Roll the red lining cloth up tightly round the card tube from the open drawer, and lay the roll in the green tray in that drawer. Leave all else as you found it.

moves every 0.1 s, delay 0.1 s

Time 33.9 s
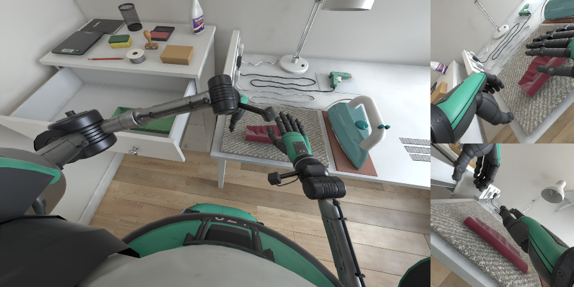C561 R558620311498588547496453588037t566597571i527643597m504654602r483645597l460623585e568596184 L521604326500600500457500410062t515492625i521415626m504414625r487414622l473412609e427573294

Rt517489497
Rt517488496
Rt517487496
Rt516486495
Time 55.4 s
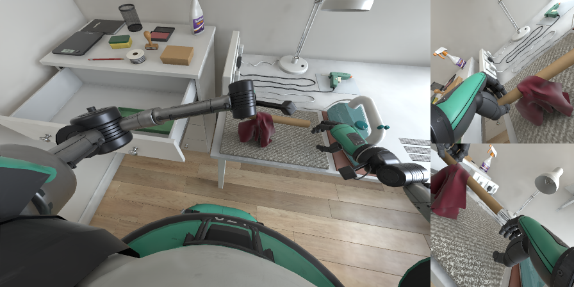C561 R595618314492590542483457589042t515518624i521575625m504576625r487576622l472578609e612573190 L527600333502599514479514403020t515472625i521438626m504437625r487442622l473441609e436573297

R493484501494499511500t500494500i500507500m500506500r500507500l500506500 L492476501
R491482502492498513500r500506500 L490472502
R492483502492498514500 L490472502
R493483502493499514500 L491472502
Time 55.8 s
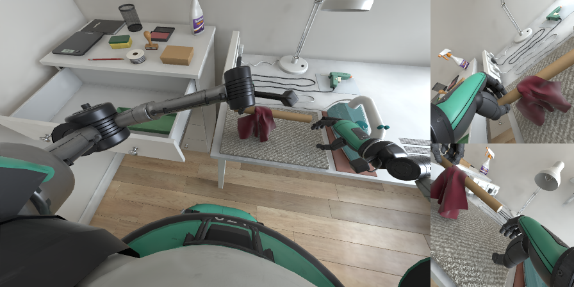C561 R591612315477591533488463592053t515513624i521582625m504581625r487582622l472583609e618567194 L523591334502599514479514403020t515472624i521438626m504437625r487442622l473441609e434569299

R493483501493499514500l500501500 L491472501e496488507
R492482501493498514500 L491472501e496487507
R492482501493498514500 L490472502e497488506
R492483502493498514500 L490472502e498489505
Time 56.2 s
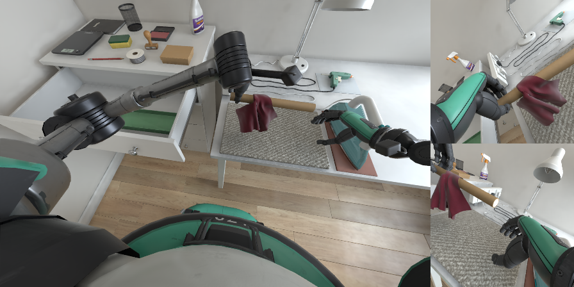C561 R587604315457587523493472596055t515512624i521582625m504582625r487582622l472585609e621565198 L519579334502599514479514403020t515472624i521438626m504437625r487442622l473441609e433564301

R491485502493499514500 L491472501e498489505
R491487503494499515500 L491472501e499488505
R491489504495499515500 L491474501499499500500e499489504
R490490505496500515500 L495484501
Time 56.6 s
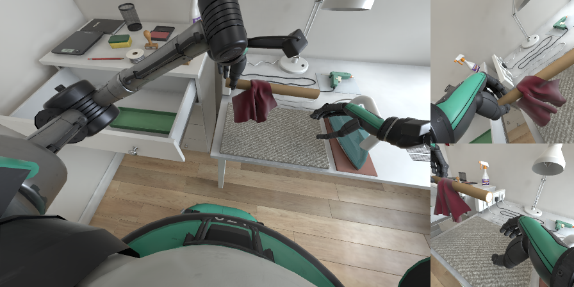C561 R583597316438577514496480598055t515512624i521582625m504582625r487582622l472585609e621566202 L515566335502599514479514403020t515472624i521438626m504437625r487442622l473441609e432559303

R489492505496501515500 L498494501500500500500
R488494505496501515500
R489493506497501515500
R489493506497501515500
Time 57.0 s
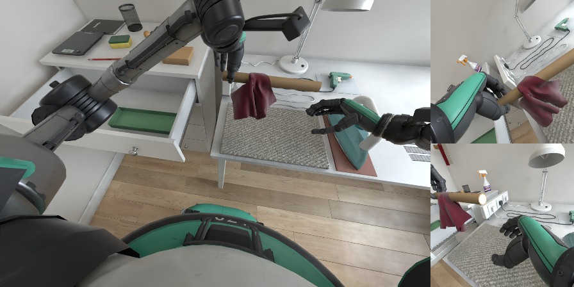C561 R577593318422562510501486599055t515512624i521582625m504582625r487582622l472585609e619571206 L514564335502599514479514403020t515472624i521438626m504437625r487442622l473441609e432559303

R489494505496500515500
R488494505496500515500
R489493506497501515500
R488493505497501515500
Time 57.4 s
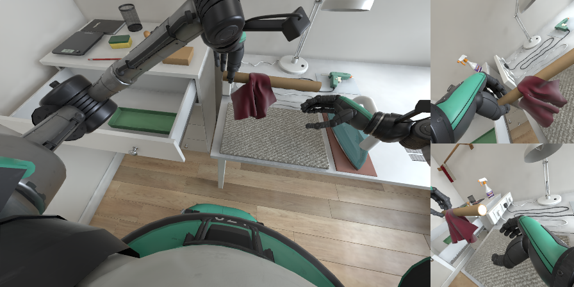C561 R572590320410544508505492600055t515512624i521582625m504582625r487582622l472585609e616576209 L514564335502599514479514403020t515472624i521438626m504437625r487442622l473441609e432559303

R488494505496501515500
R488494505496501516500
R489494505497501514500
R493496503498500509500
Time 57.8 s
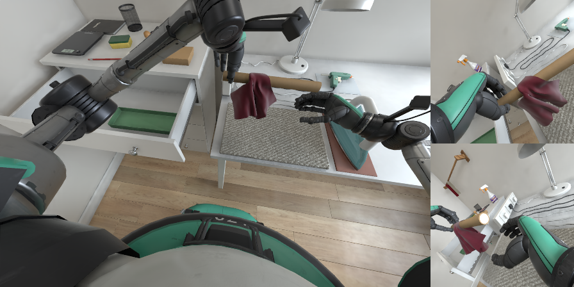C561 R566586323403522507507499600055t515512624i521582625m504582625r487582622l472585609e612582211 L514564335502599514479514403020t515472624i521438626m504437625r487442622l473441609e432559303

hold
hold
hold
R491498504500497501500t500505500i500495500m500495500r500495500l500495500
